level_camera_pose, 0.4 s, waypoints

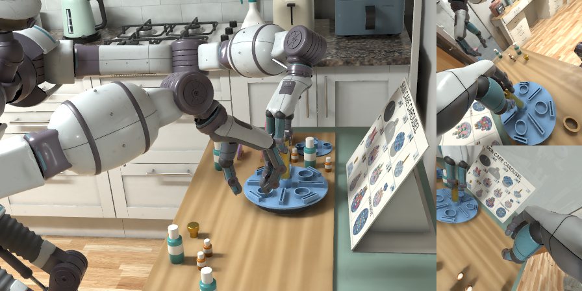R 17 608 1095, -1 100 0, 99 1 14, 38, tips 21 29 153, 34 87 155, 9 87 155. L 110 658 1388, 0 100 0, 47 0 88, 16, tips 21 -40 153, 34 -75 154, 9 -77 154. Base. Camera 821, -4 42 90, 100 8 0
R504652524499600500599501514038t500500500i500500500m500500500 L527665597500600500547500588016t500500500i500500500m500500500 B500500500

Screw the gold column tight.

L528664596500600500546500589002t500498500i500501500m500501500
